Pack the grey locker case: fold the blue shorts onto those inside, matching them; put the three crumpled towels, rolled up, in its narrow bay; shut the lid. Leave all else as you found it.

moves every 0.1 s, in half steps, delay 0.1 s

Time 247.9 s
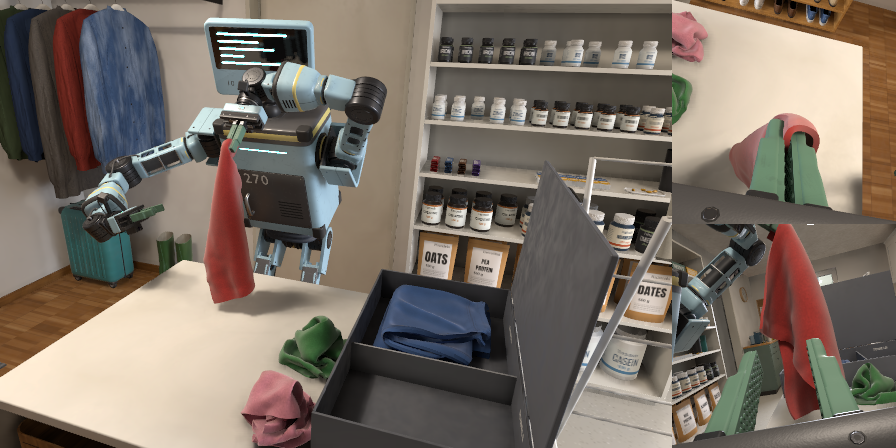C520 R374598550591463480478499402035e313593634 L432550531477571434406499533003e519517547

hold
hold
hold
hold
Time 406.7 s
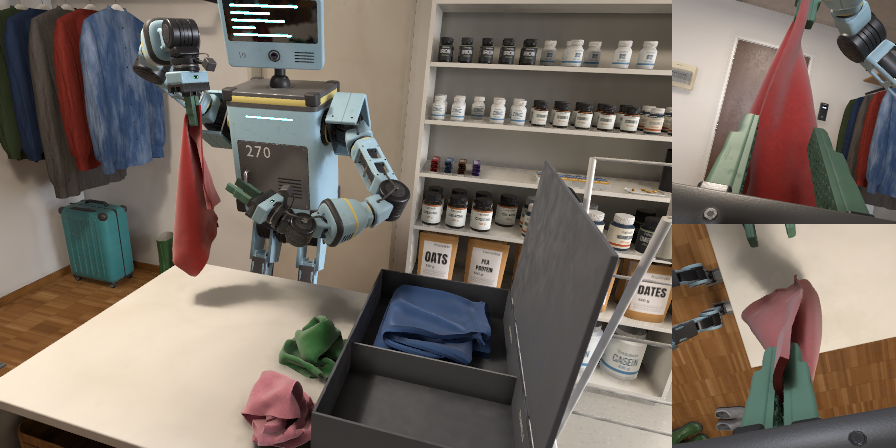C520 R410536539510599497468500405003e362500603 L433573531417452528532500595038e542589559

L506528498508500525500
L504530499509500527500
L502532499509500527500
L503532497509500527500
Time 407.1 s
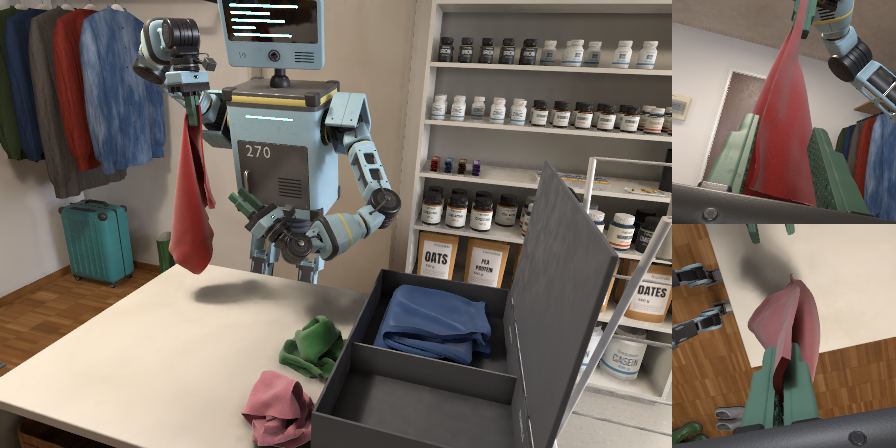C520 R410535539510599497468500405003e362500603 L435579530426437525532500595038e535597562

L503532497508500525497
L504532499507500523500
L504532499507500523500
L504532499507500521500
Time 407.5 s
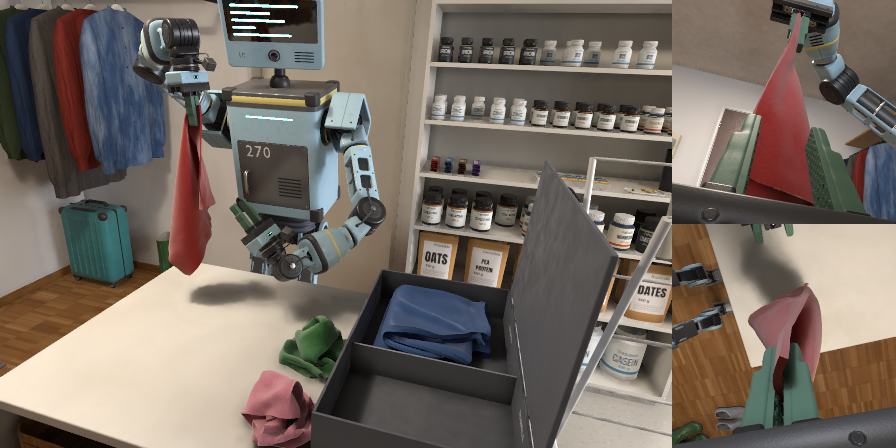C520 R410535539510599497468500405003e362500603 L436586529439423520532500595035e525605566

L502528499506500517500
L502516499504500511500
hold
hold
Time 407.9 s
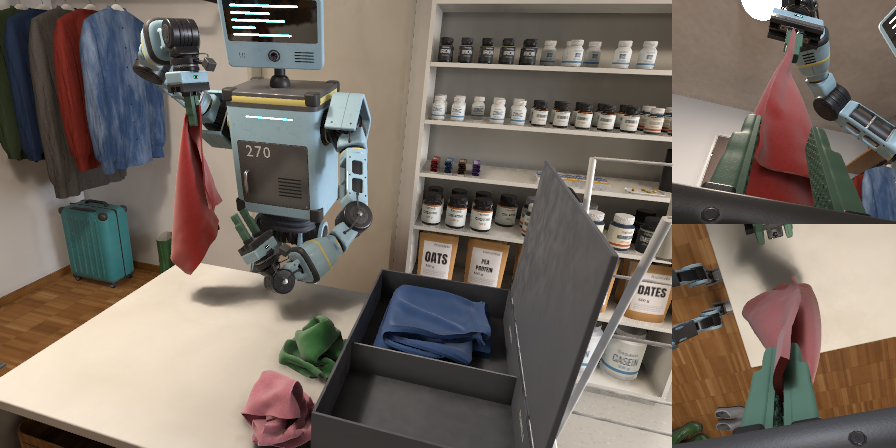C520 R410536539510599497468500405003e362500603 L436592529450415517532500595035e516608568

hold
hold
hold
hold
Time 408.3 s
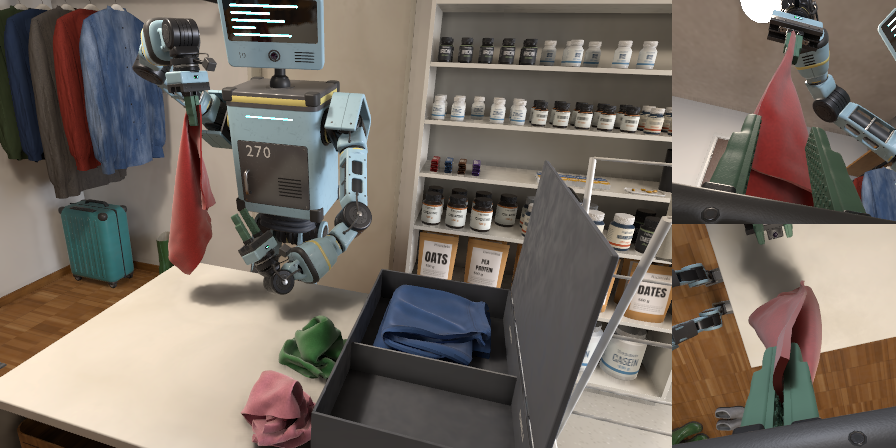C520 R410535539510599497468500405003e362500603 L436592529450415517532499595035e516608568

hold
hold
hold
hold
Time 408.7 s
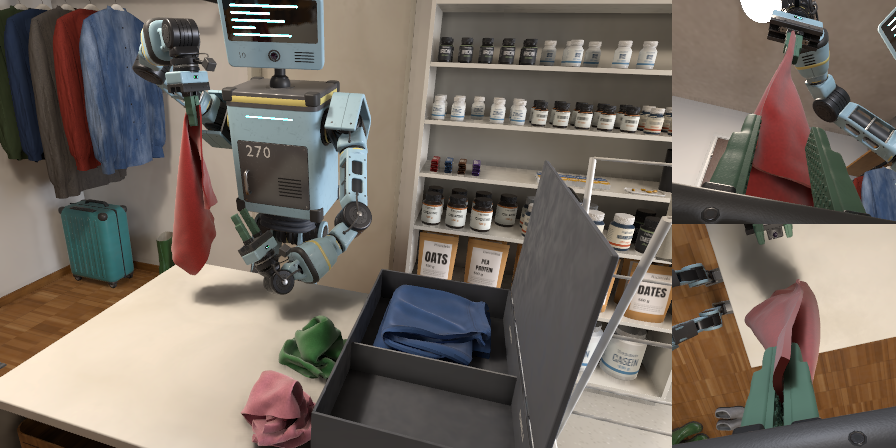C520 R410536539510599497468500405003e362500603 L436592529450415517532499595035e516608568

hold
hold
hold
hold
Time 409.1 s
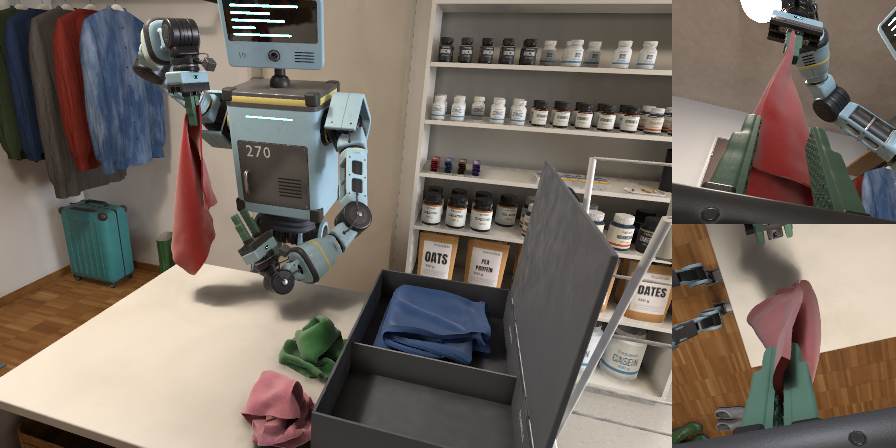C520 R410536539510599497468500405003e362500603 L436592529450415517532499595035e516608568

hold
hold
hold
hold
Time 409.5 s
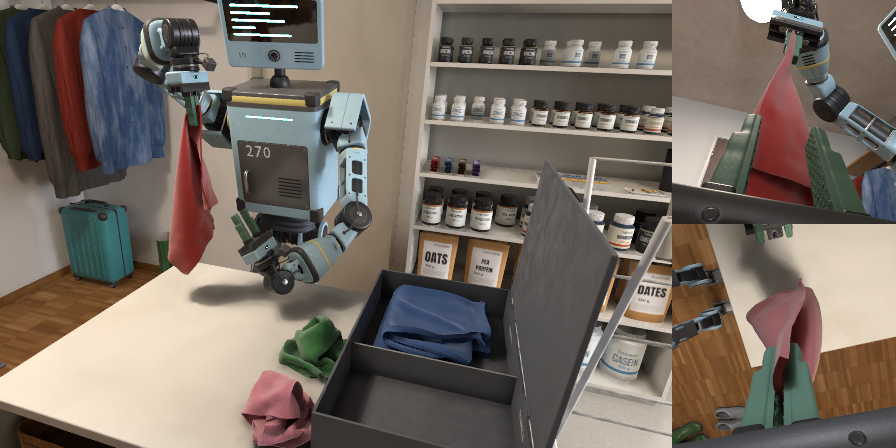C520 R410535539510599497468500405003e362500603 L436592529450415517532499595035e516608568

hold
hold
hold
hold
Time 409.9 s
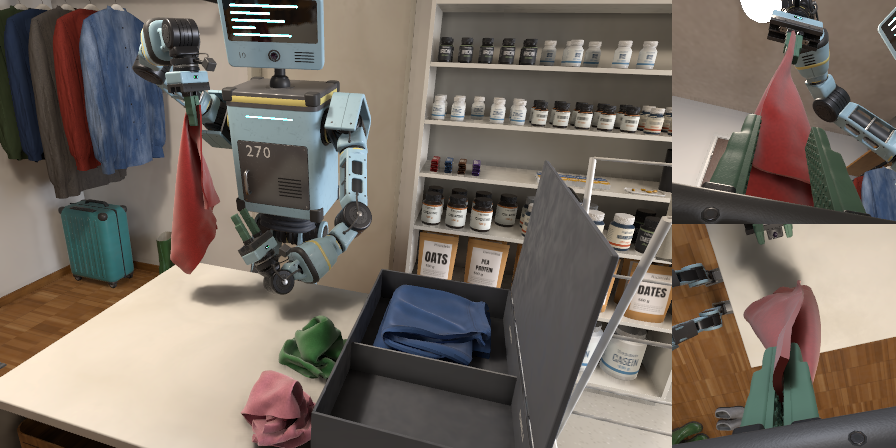C520 R410535539510599497468500405003e362500603 L436592529450415517532499595035e516608568

hold
hold
hold
hold
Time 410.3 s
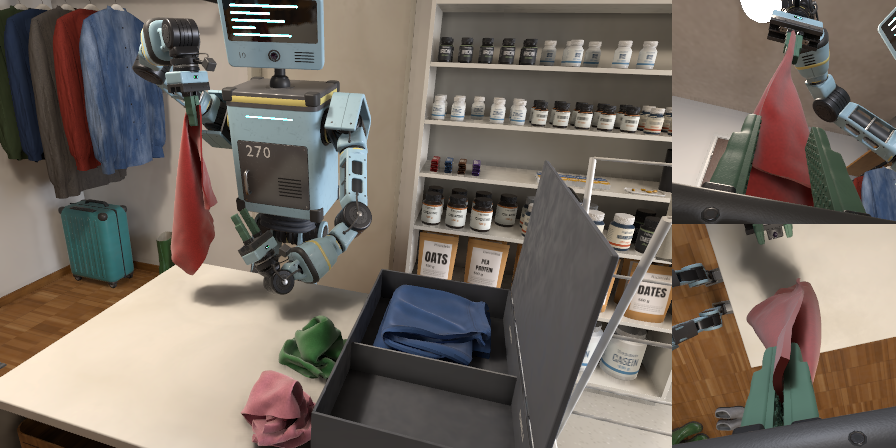C520 R410535539510599497468500405003e362500603 L436592529450415517532499595035e516608568

hold
hold
hold
hold
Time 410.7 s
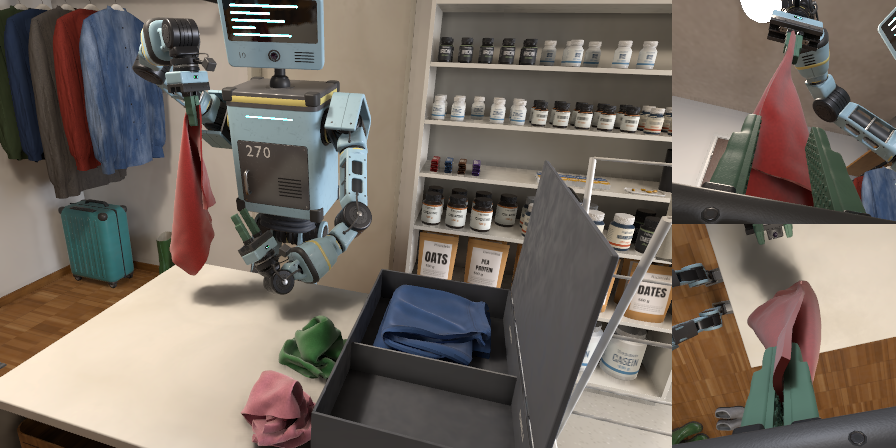C520 R410535539510599497468500405003e362500603 L436592529450415517532499595035e516608568

hold
hold
hold
hold
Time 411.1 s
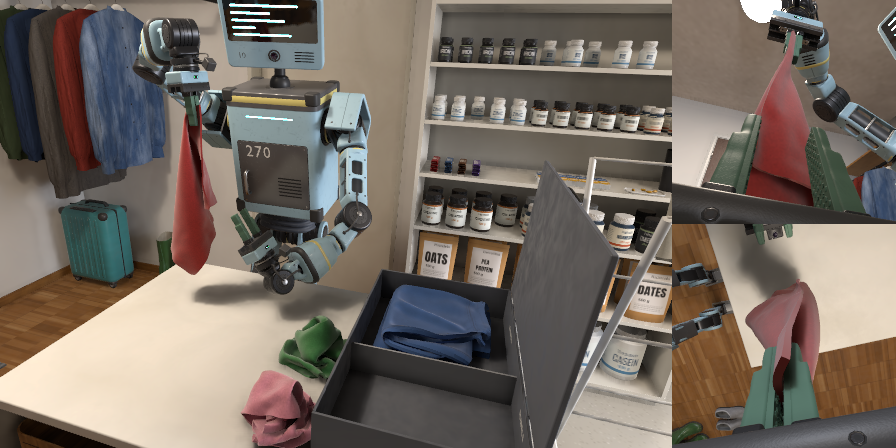C520 R410535539510599497468500405003e362500603 L436592529450415517532499595035e516608568

hold
hold
hold
hold
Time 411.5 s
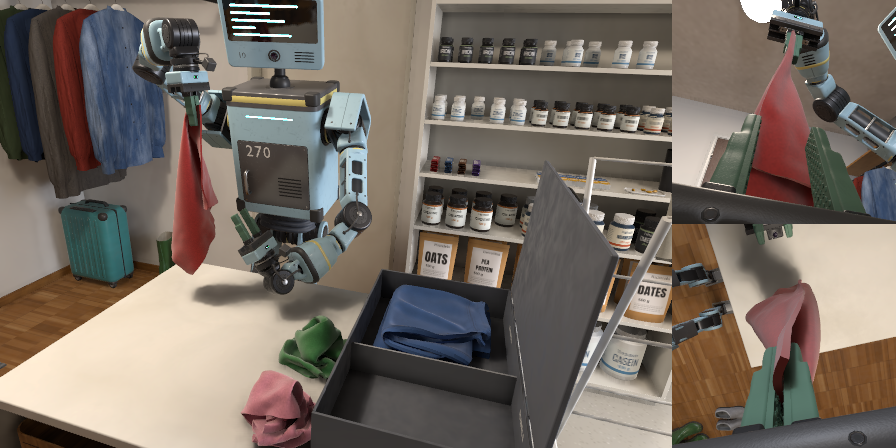C520 R410535539510599497468500405003e362500603 L436592529450415517532499595035e516608568

hold
hold
hold
hold
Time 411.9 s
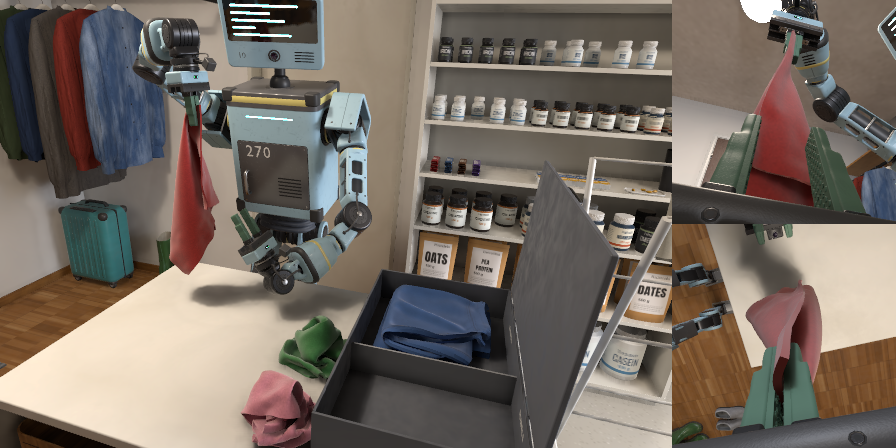C520 R410535539510599497468500405003e362500603 L436592529450415517532499595035e516608568

hold
R500500500498490501500
R500498500499480503500e506498498 L497500499
R500498500501474502500 L497502499
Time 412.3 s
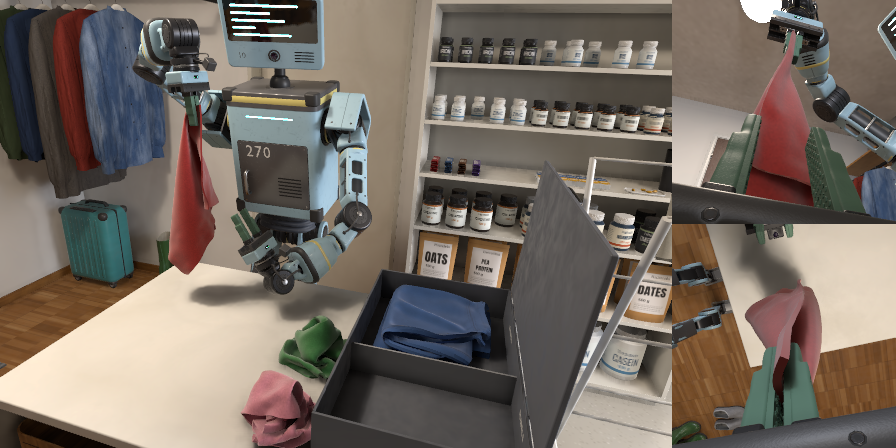C520 R410536539510599497471500404003e361500602 L436592529450415517532499595035e516608568

R502498499500472500500 L500502500499500503500
R499500498500470500500 L500502500
R499498498500468500500 L498500501
R500498500500468500500 L498500501
